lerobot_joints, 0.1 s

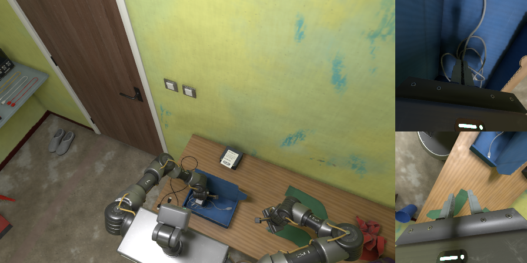R joints 103 53 -125 132 -57 -6 -152, 377 -298 322, -1 16 -99, 71 70 11, 30. L joints 64 5 -121 78 -49 -29 -109, 453 79 55, 18 0 -98, -98 1 -18, 3. Torso joints 935. Base. Camera -61 -196 1793, 46 25 -85, 41 -91 -5
{"right_j1.pos": 103.4, "right_j2.pos": 53.1, "right_j3.pos": -125.1, "right_j4.pos": 131.7, "right_j5.pos": -57.2, "right_j6.pos": -6.5, "right_j7.pos": -152.2, "right_grip.pos": 28, "left_j1.pos": 63.8, "left_j2.pos": 5.5, "left_j3.pos": -121.2, "left_j4.pos": 77.9, "left_j5.pos": -48.8, "left_j6.pos": -28.7, "left_j7.pos": -108.6, "left_grip.pos": 3, "t1.pos": 935.0, "forward.pos": 0.0, "left.pos": 0.0, "turn_left.pos": 0.0}

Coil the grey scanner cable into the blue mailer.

{"right_j1.pos": 103.4, "right_j2.pos": 53.1, "right_j3.pos": -125.1, "right_j4.pos": 131.8, "right_j5.pos": -57.2, "right_j6.pos": -6.5, "right_j7.pos": -152.2, "right_grip.pos": 28, "left_j1.pos": 62.9, "left_j2.pos": 4.6, "left_j3.pos": -121.1, "left_j4.pos": 73.4, "left_j5.pos": -47.8, "left_j6.pos": -25.2, "left_j7.pos": -110.8, "left_grip.pos": 0, "t1.pos": 935.1, "forward.pos": 0.0, "left.pos": 0.0, "turn_left.pos": 0.0}
